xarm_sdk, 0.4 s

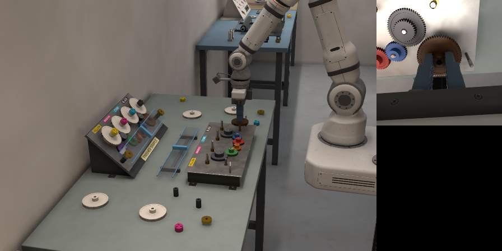R 426 -37 101, -1 0 -100, 6 -100 0, 16. Base. Camera 105 1619 823, 28 -87 -41, -96 -29 -3
arm.set_servo_cartesian([425.9, -37.0, 100.7, -180.0, 0.3, 3.4])
arm.set_gripper_position(123)
base.move(0.0, 0.0, 0.0)

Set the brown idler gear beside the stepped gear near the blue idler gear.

arm.set_servo_cartesian([426.0, -37.0, 97.5, -179.9, 0.3, 3.4])
arm.set_gripper_position(3)
base.move(-0.1, 0.0, 0.0)
